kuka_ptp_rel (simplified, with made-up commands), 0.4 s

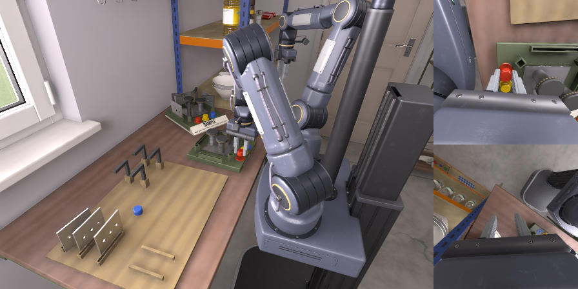R joints 46 -16 -5 101 -14 80 -85, 191 -485 1113, 0 0 -100, -58 82 0, 40. L joints -44 44 15 109 -29 49 -20, 274 -104 921, 0 0 -100, 99 -17 0, 25. Torso joints 514. Base. Camera 112 713 1482, 26 -80 -54, -95 -31 2

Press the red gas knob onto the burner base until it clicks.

L: PTP_REL {A1 -0.19, A2 1.31, A3 -0.69, A4 0.51, A5 -0.84, A6 -1.79, A7 0.69}
L: GRIP(0.3)
